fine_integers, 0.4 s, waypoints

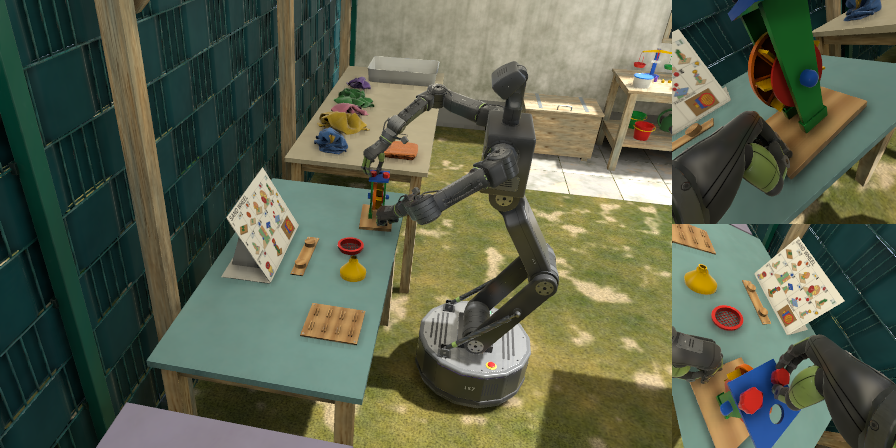R 534 -37 226, 0 0 -100, 78 62 0, 19, tips 15 30 124, 24 65 125, 6 63 125, -10 42 56, -22 42 51. L 454 37 27, 5 -31 -95, -97 23 -12, 0, tips 21 -44 80, 17 -47 124, 6 -44 75, -10 -40 66, -22 -38 60. Base. Camera 208 2113 1282, 19 -83 -52, -97 -23 2
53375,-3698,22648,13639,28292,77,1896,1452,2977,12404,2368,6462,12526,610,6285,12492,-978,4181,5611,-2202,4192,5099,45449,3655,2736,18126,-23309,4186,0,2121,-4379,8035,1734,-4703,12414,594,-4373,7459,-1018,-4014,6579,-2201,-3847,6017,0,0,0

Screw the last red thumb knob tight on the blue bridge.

53560,-3584,22634,21278,23110,44,391,1753,4479,11959,2244,5604,12276,616,5737,12238,-1030,4280,5560,-2140,4117,5148,45067,4006,1523,18179,-23233,3918,0,2065,-4433,8040,1631,-5222,12520,593,-4373,7449,-1029,-3996,6650,-2189,-3846,6012,0,-2,3
